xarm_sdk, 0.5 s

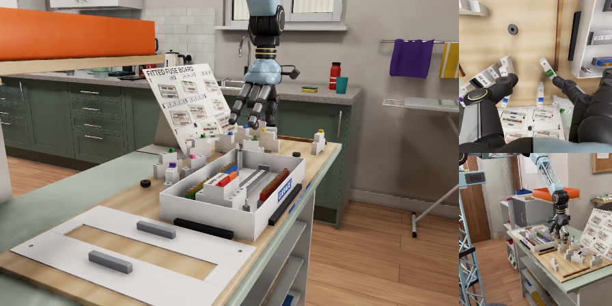R 410 -518 131, 1 1 -100, 58 82 1, 69, tips 0 -47 176, 30 124 157, 0 45 178, -30 124 157. Camera 584 564 352, -7 -96 -29, -100 7 2
arm.set_servo_cartesian([410.0, -517.7, 131.4, 179.2, -0.1, 144.7])
arm.set_gripper_position(386)
arm.move_thumb(0.0, -47.3, 175.6)
arm.move_index(30.3, 124.3, 157.3)
arm.move_middle(0.0, 45.1, 177.8)
arm.move_ring(-30.3, 124.0, 157.2)

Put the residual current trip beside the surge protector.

arm.set_servo_cartesian([368.5, -630.2, 132.0, 176.1, -0.5, 169.6])
arm.set_gripper_position(389)
arm.move_thumb(0.0, -47.3, 175.8)
arm.move_index(30.3, 124.3, 157.4)
arm.move_middle(0.0, 45.5, 177.8)
arm.move_ring(-30.3, 123.5, 157.3)
